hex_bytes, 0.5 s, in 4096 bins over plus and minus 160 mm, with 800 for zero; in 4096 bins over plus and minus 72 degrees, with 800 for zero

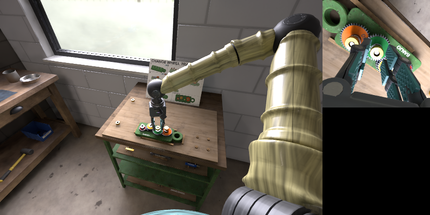R -19 573 538, 0 100 0, -99 0 -10, 29. Base. Head -29 40. Camera 675, 0 64 77, 100 0 0

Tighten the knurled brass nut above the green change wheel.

7FD8068027FA800206BCB800800800800800
